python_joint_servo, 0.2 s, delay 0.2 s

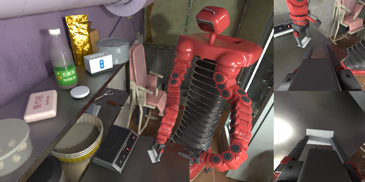R joints -12 20 -13 10 -24 -32 53, 665 79 15, 21 -9 -97, -40 -92 0, 79. L joints 80 25 -27 -2 43 -33 -116, 556 219 104, 3 -88 -47, -100 -3 0, 47. Torso joints 687. Camera 1213 521 1007, -54 -63 -56, -76 65 1
right.servo_j([-0.203, 0.345, -0.227, 0.182, -0.419, -0.554, 0.928])
right.gripper.move(0.079)
left.servo_j([1.393, 0.431, -0.471, -0.037, 0.757, -0.577, -2.023])
left.gripper.move(0.047)
torso.move(0.687)

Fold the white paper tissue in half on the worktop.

right.servo_j([-0.117, 0.330, -0.244, 0.210, -0.300, -0.619, 0.855])
left.servo_j([1.392, 0.431, -0.470, -0.037, 0.757, -0.578, -2.022])
